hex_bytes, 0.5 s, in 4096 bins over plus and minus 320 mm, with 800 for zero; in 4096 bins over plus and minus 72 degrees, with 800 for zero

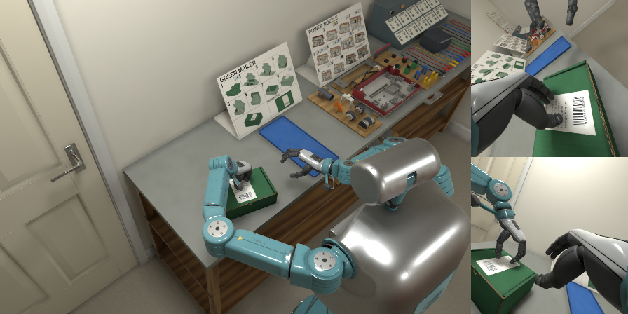R 202 1155 923, -65 74 15, -51 -58 64, 50, tips 15 14 125, 21 79 125, 5 80 125. L 29 1239 915, 0 100 0, -60 0 -80, 35, tips 15 -22 124, 21 -71 125, 4 -71 125. Base. Camera 1336, 0 76 64, 100 0 0

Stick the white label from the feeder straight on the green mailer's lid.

8078027F98008008007A880080080080080080080080080082481386F800800800A34800800800800800800800800800800800800
